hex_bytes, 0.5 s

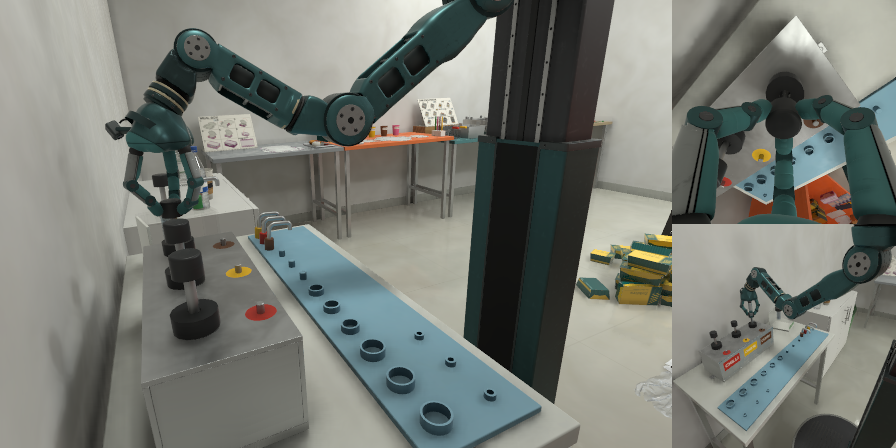R -278 161 616, -3 100 0, 73 2 68, 26, tips 0 -22 151, 18 11 151, -18 10 150. Base. Camera 376, -1 31 95, 100 4 0

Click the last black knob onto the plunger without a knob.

7FC7FF853800800800CEB800800800800800800800800800800800800
